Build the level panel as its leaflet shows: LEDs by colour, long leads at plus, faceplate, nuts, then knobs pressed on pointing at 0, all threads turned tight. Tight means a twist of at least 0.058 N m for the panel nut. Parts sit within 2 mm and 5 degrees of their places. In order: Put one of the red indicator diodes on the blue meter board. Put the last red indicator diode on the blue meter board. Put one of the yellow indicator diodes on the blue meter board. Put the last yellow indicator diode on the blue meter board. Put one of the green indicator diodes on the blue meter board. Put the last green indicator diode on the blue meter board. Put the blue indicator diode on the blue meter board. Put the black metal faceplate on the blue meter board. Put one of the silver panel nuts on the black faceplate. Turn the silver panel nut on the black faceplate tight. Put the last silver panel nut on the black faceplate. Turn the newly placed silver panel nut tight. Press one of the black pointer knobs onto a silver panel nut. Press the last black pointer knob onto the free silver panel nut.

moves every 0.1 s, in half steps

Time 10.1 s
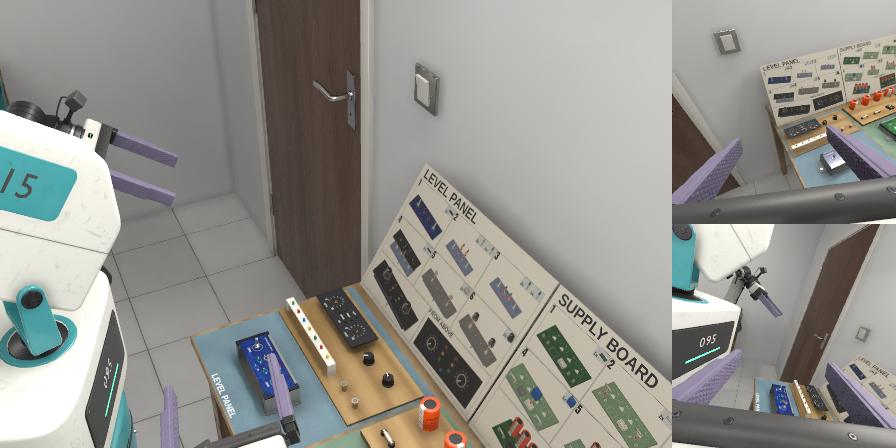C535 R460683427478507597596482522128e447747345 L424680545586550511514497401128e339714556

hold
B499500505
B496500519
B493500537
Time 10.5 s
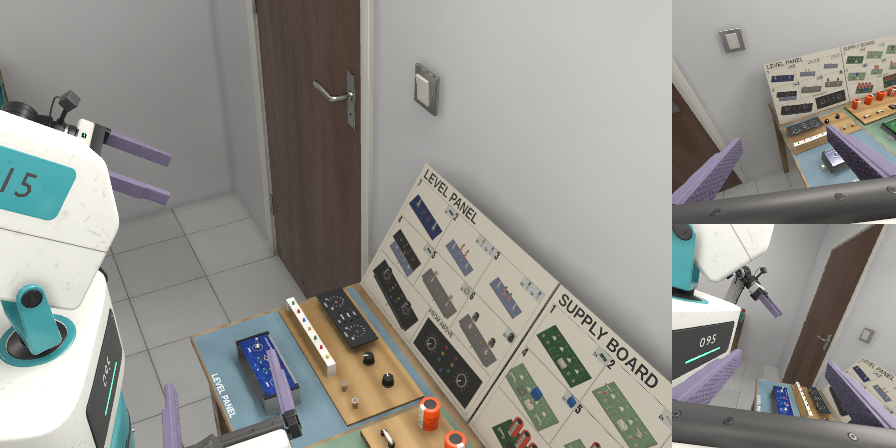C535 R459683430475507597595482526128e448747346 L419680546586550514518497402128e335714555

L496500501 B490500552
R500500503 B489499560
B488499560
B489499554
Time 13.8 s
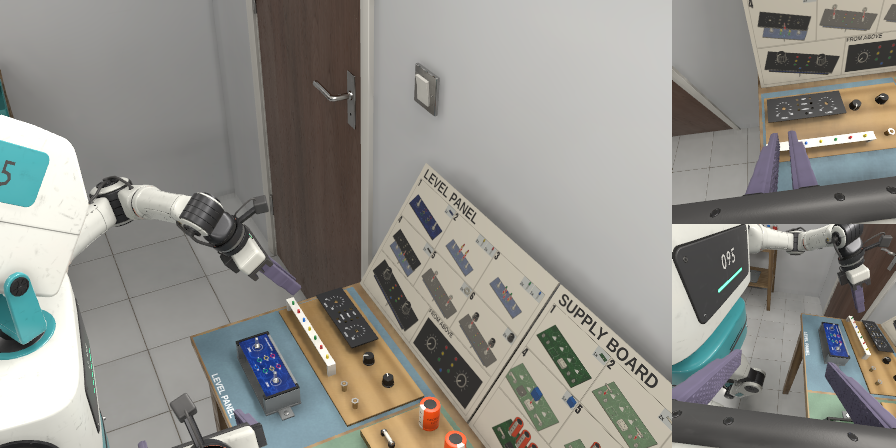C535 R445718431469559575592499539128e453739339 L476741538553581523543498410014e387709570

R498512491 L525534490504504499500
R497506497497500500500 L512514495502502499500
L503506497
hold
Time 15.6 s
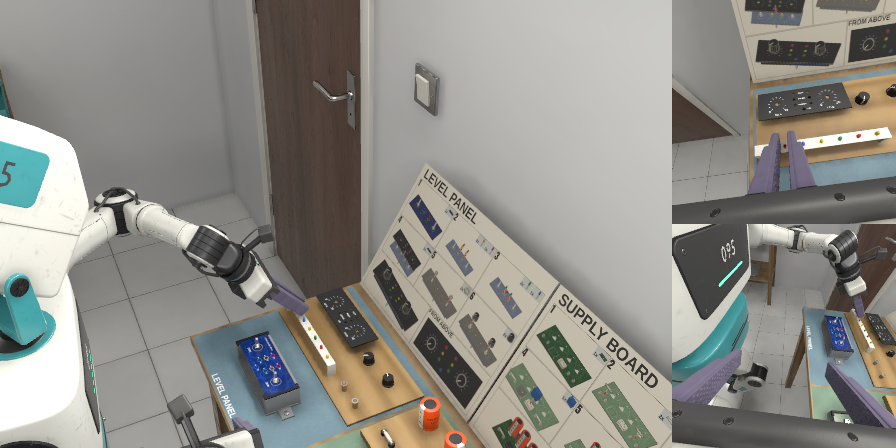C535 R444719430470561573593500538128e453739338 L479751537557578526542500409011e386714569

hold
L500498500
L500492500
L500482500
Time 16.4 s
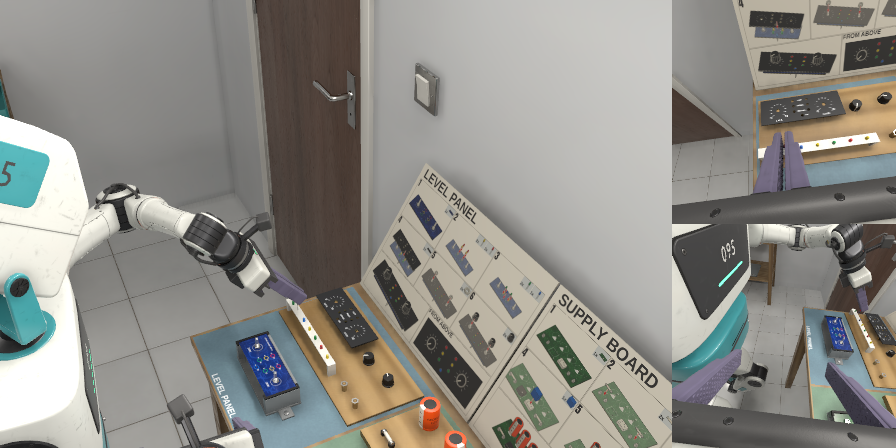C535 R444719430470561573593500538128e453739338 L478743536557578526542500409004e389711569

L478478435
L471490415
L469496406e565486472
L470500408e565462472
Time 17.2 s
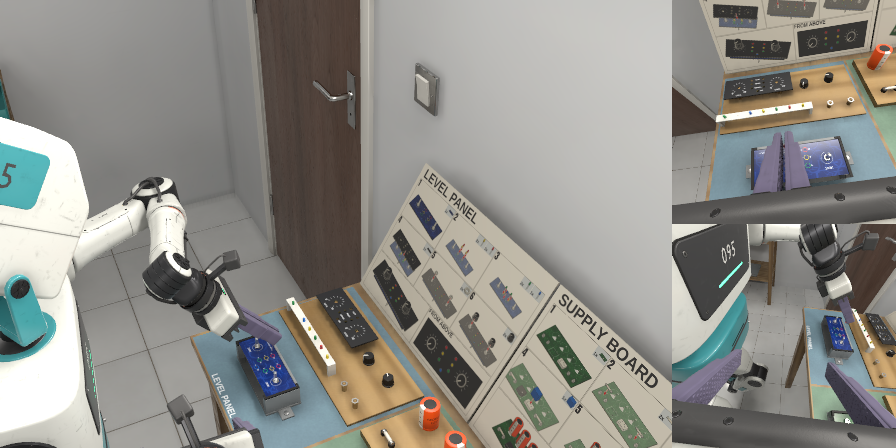C535 R444719430470561573593500538128e454739338 L468742506557577527542500409004e410701559

L499508498e497494503
L500504500
hold
hold
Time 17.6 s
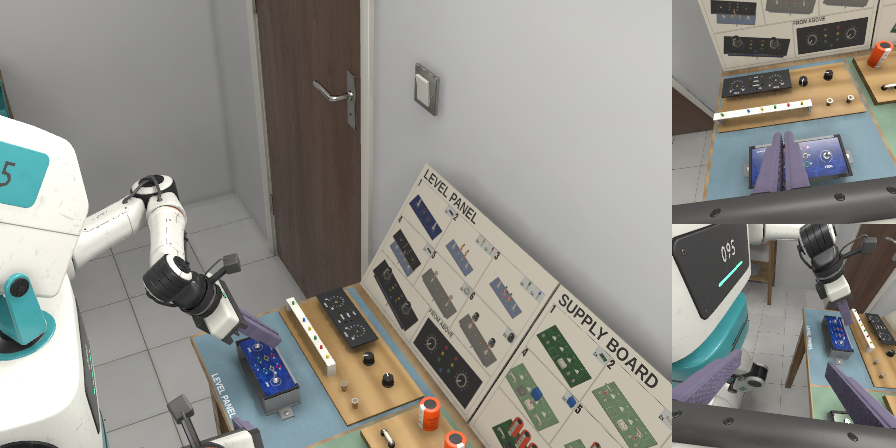C535 R444719430470561573593500538128e453739338 L468743506557578527542500409004e409700559

L500502500
L500502500497502500500
L500504500
hold
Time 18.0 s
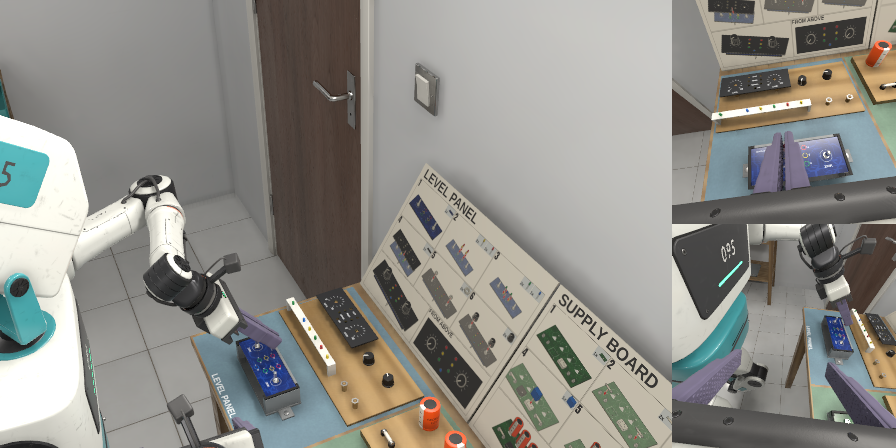C535 R444719430470561573593500538128e453739338 L468743505557578525541499409004e408701560

L500504500
L498504501
L498504501
L500504500
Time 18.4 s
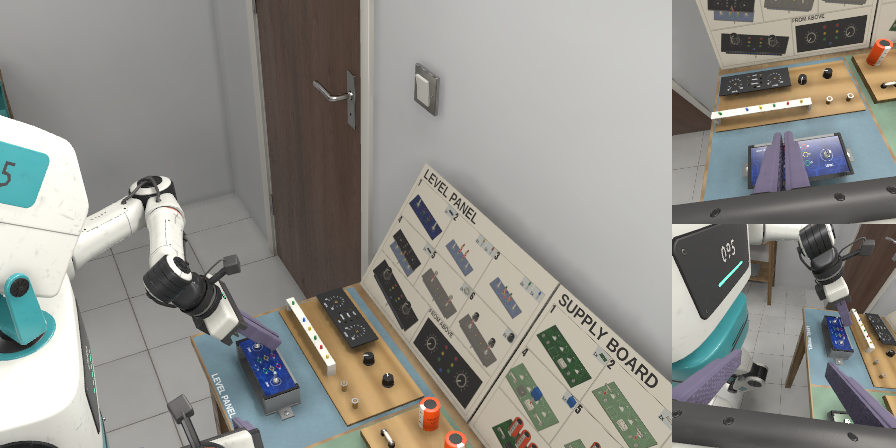C535 R444719430470561573593500538128e453739338 L468744506557578525541499409004e408701560

hold
hold
hold
L500500500503498500500
L500500500506498501500e512486493
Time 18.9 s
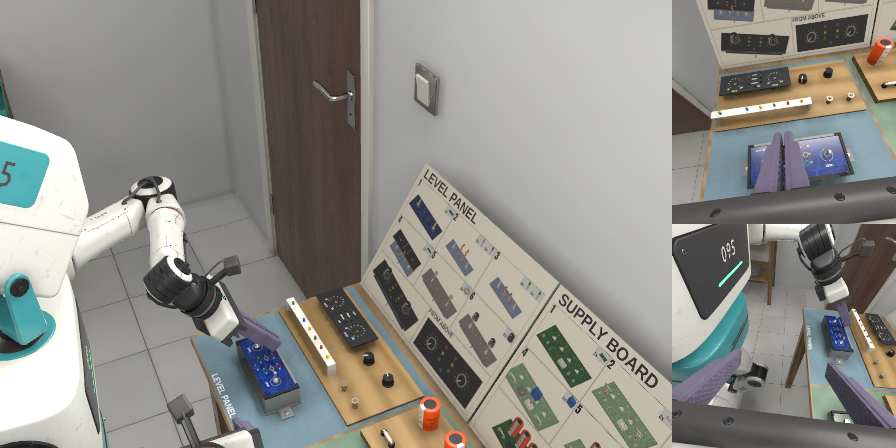C535 R444719430470561573593500538128e453739338 L468745506557578526542500409004e409702560

L500502500506500501500e507480496
L500504500e503482497
L500506500e498490501
L500508500497500500500
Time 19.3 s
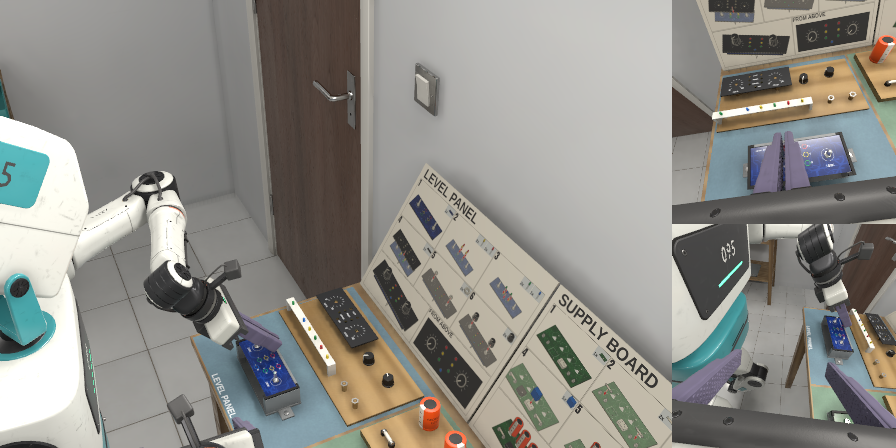C535 R444719430470561573593500538128e453738338 L468745506557577528542502409004e410698559

L500510500
L500512500
L500512500497500500500
L500510500
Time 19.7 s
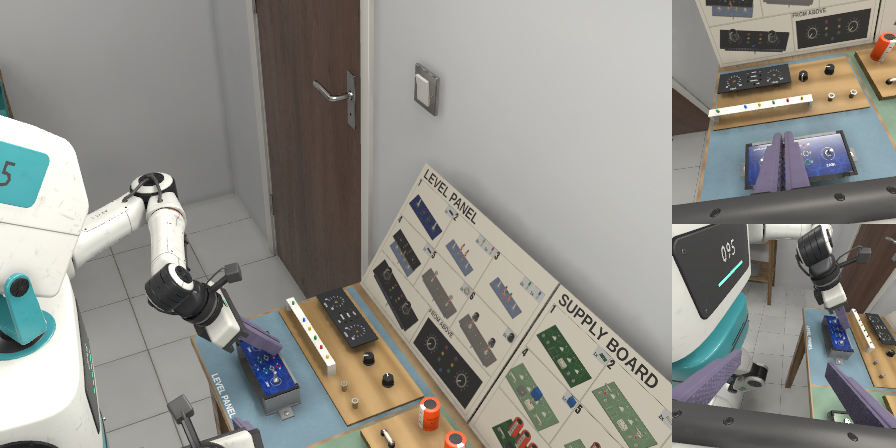C535 R444719430470561573593500538128e453739338 L468748505557578526542500409004e409700560

L500508500
L500508500
hold
hold
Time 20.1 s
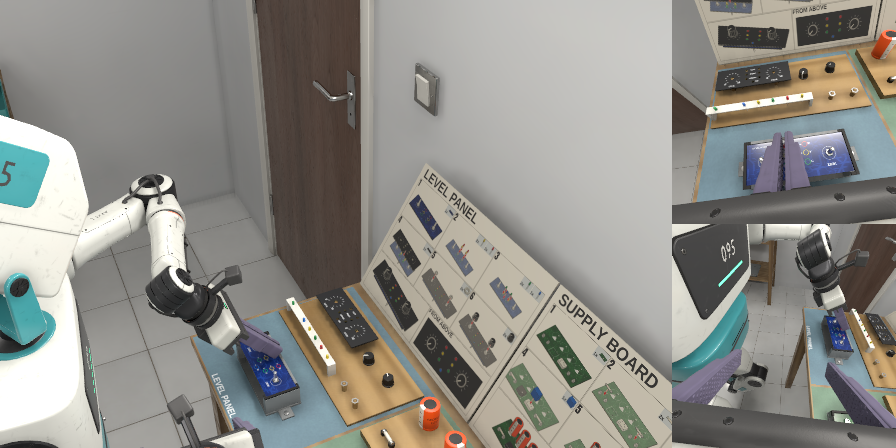C535 R444719430470561573593500538128e453739338 L468749506557578526542500409004e408701560

hold
L500500500500500500507
hold
hold
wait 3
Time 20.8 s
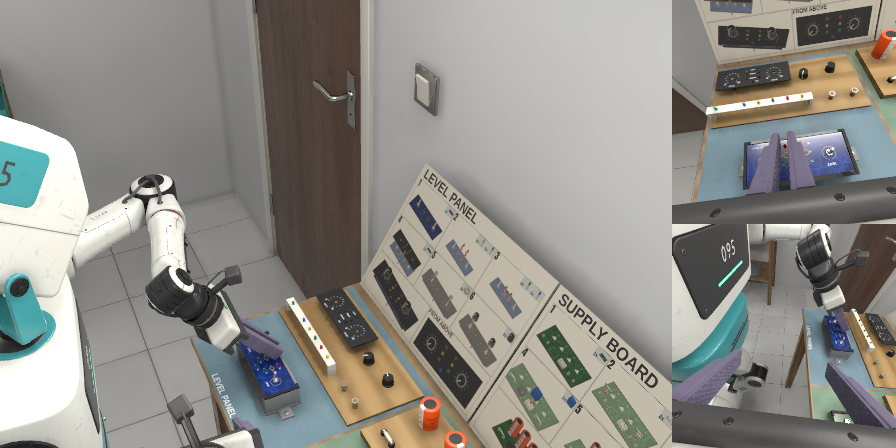C535 R444719430470561573593500538128e453739338 L468749506557578526542500409011e408701560

L500494500
L500482500
L517470504
L544468513
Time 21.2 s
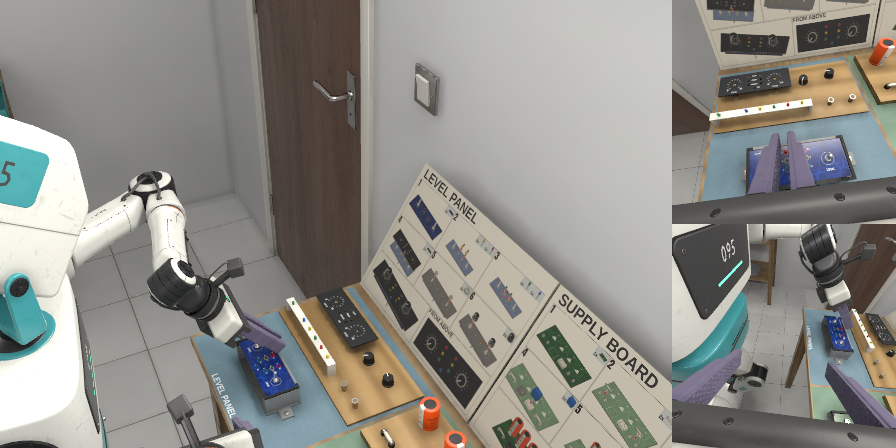C535 R444719430470561573593500538128e453739338 L471745506557578526542500409011e408699560

L571480519
L587498524
L583518522
L561536517
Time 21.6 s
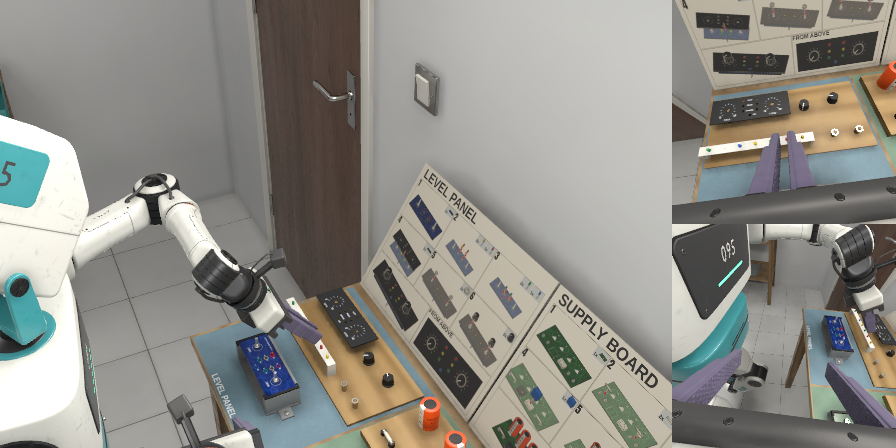C535 R444719430470561573593500538128e453739338 L488746511557578526542500409011e411699558

L535538510e503514497
L513528503
L502514499
hold
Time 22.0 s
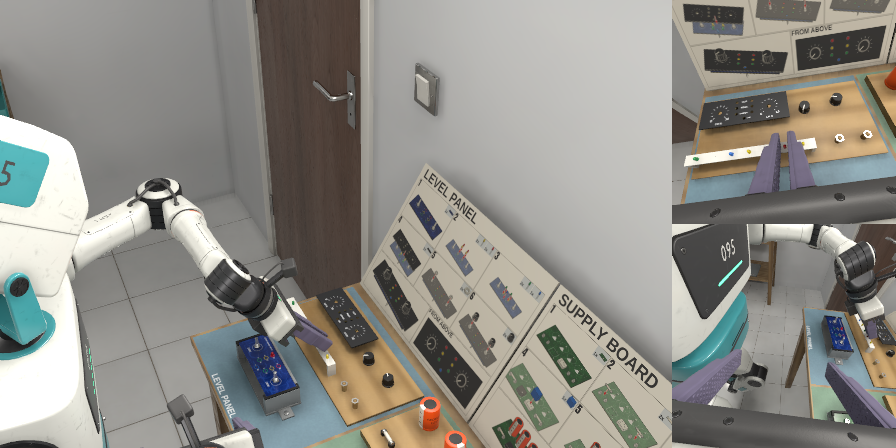C535 R444719430470561573593500538128e453738338 L491751512557578526542500409011e412701557

L498502501502500499500
hold
hold
L500500500500500500495
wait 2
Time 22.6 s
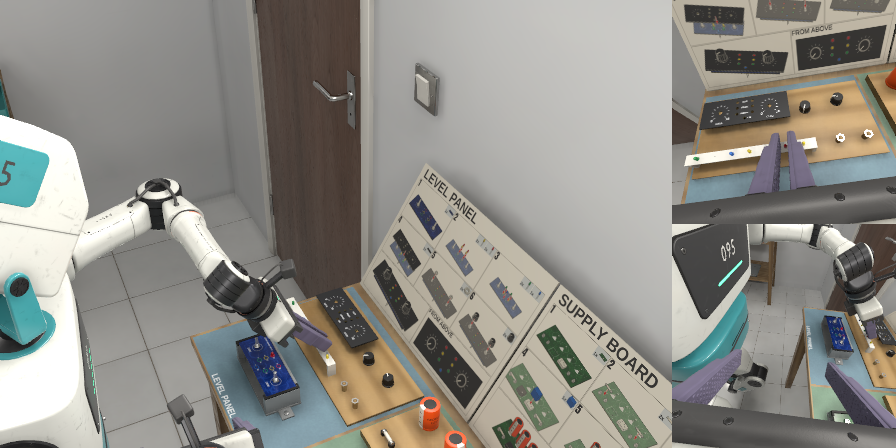C535 R444719430470561573593500538128e453738338 L490751512557577527542500409011e412701557

hold
hold
hold
L500496500
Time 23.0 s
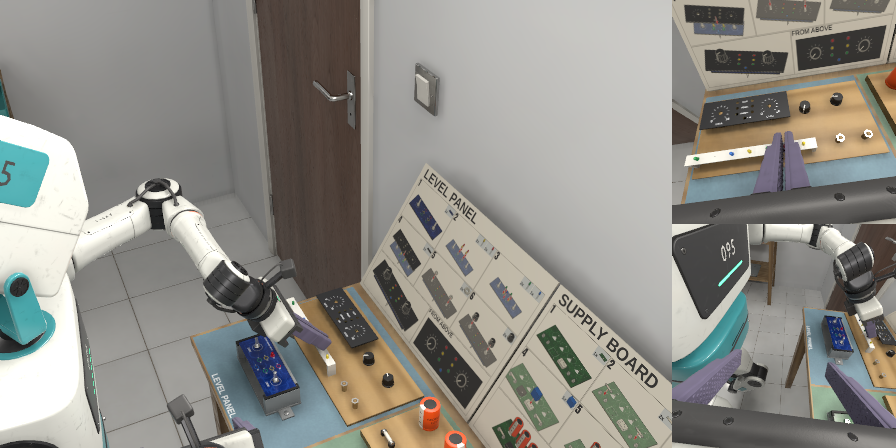C535 R444719430470561573593500538128e453739338 L490751512558577527542500409004e412701557

L500488500
L500476500
L500464500
L492458494
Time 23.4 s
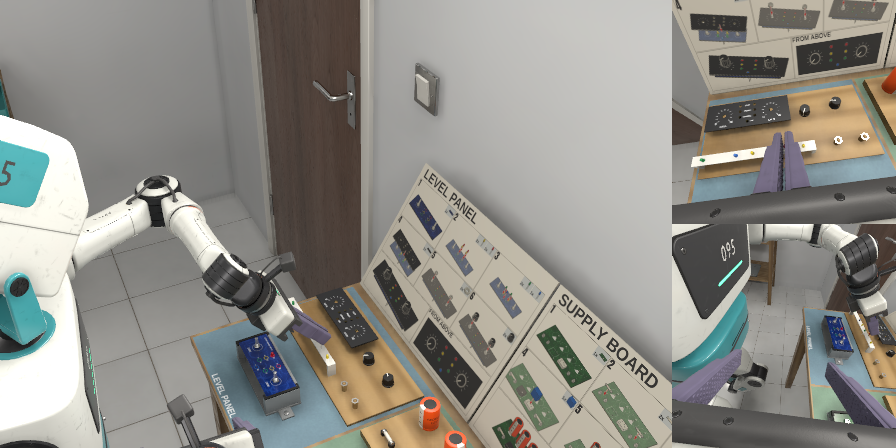C535 R444719430470561573593500538128e453739338 L490746512557577527542500409004e412699557

L475460482
L452472467
L432484452
L428498451e515488487
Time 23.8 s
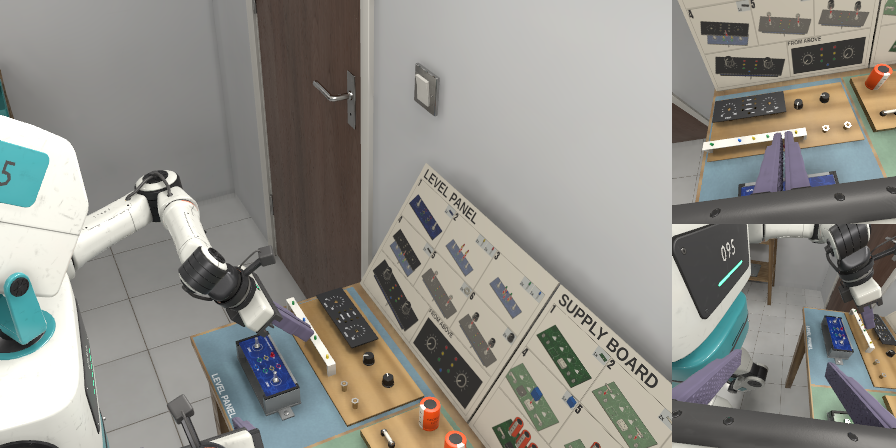C535 R444719430470561573593500538128e453739338 L481740505558577526542500409004e413696556

L439508457e517490486
L459514472e512486490
L481516487e505482496
L495512497
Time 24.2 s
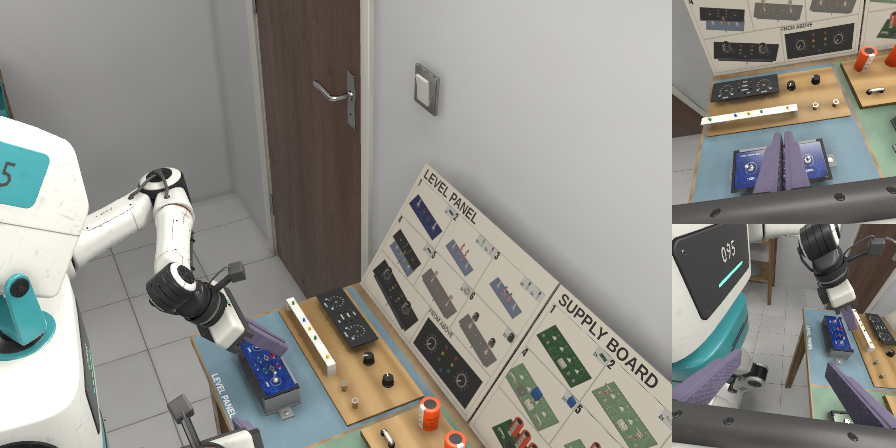C535 R444719430470561573593500538128e453739338 L471742499558577527542500409004e416693554

hold
hold
L500502500498500501500
hold
